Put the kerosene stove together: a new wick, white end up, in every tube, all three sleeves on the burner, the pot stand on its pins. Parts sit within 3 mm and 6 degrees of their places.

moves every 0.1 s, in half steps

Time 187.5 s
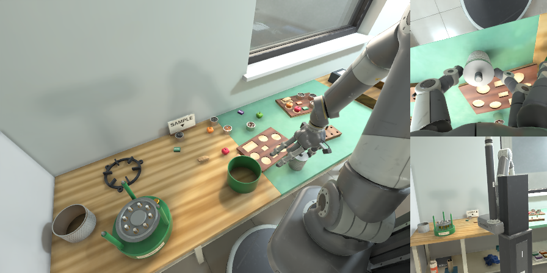C546 R606673382500600500403500478065t500455676i530624657m500543678r470624657e595521329

Rt500505500m500495500
Rt500501500m500499500
Rt500505499i500498502m500492499r500498502
Rt500510498i500494505m500484497r500494505
Rt500514497i500493506m500478495r500493506
R500498500499500502500i500492506r500492506
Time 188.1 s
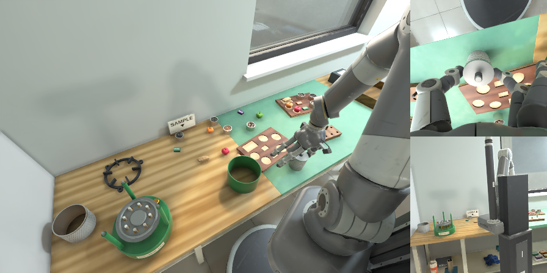C546 R606673382500600500403500478060t500457676i530620661m500540678r470620661e595521329

R500494500t500515497i500492506m500478495r500492506
R500482500i500492506r500492506
R498464499i500492505r500492505
R493440501i500492505r500492505
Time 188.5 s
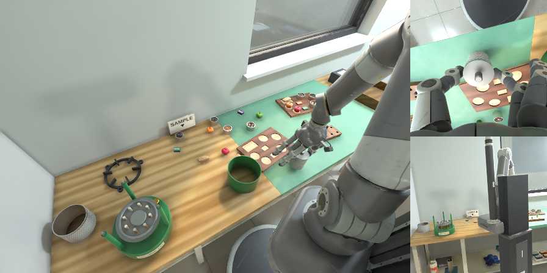C546 R606669382500600500402499478059t500457675i530610668m500540678r470610668e594520326

R486418506i500492505r500492505
R470408512i500492505r500492505
R453408519i500492504r500492504
R435416524
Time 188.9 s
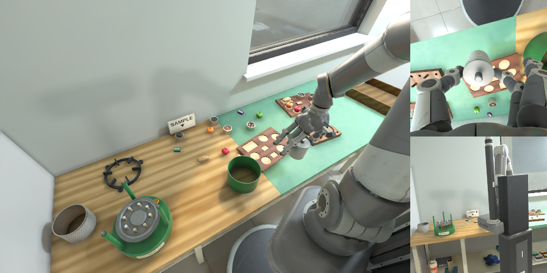C546 R600650385500600500403500478059t500457675i530600674m500540678r470600674e589516311

R422428527i500495502r500495502
R411440528
R406450528
R401460525
